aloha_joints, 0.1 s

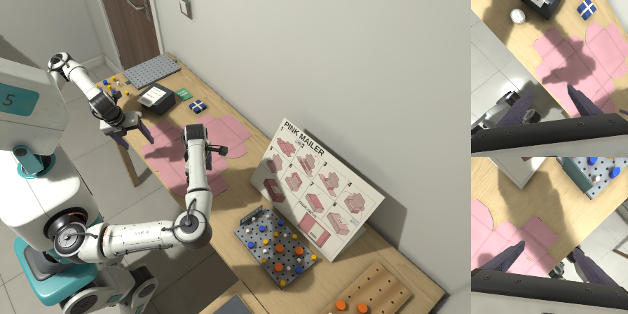R joints 101 41 -91 96 -81 95 -67, 476 -191 94, 0 0 -100, -84 -55 0, 128. L joints 103 34 -84 124 -89 95 -33, 391 97 117, 27 0 -96, 80 -56 23, 93. Torso joints 300. Base. Camera 123 -796 1125, 40 47 -79, 76 -65 0
[1.802, 0.589, -1.472, 2.172, -1.559, 1.653, -0.578, 0.73, 1.762, 0.707, -1.585, 1.678, -1.410, 1.666, -1.170, 1.00, 0.300, 0.000, 0.000, 0.000]

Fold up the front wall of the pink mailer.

[1.800, 0.570, -1.479, 2.204, -1.598, 1.646, -0.401, 0.71, 1.760, 0.698, -1.590, 1.644, -1.418, 1.663, -1.074, 1.00, 0.300, 0.000, 0.000, 0.000]
